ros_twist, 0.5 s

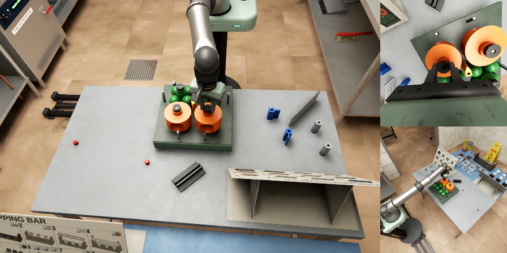R 770 0 165, 0 0 -100, -26 -96 0, 30. Base. Camera 1370 47 912, -56 -11 -82, -10 99 -7

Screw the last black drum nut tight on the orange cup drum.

twist: {linear: {x: -0.001, y: 0.000, z: 0.000}, angular: {x: 0.00, y: 0.00, z: -1.96}}
gripper: {position: 0.020}
cmd_vel: {linear: {x: 0.000, y: 0.000}, angular: {z: 0.000}}
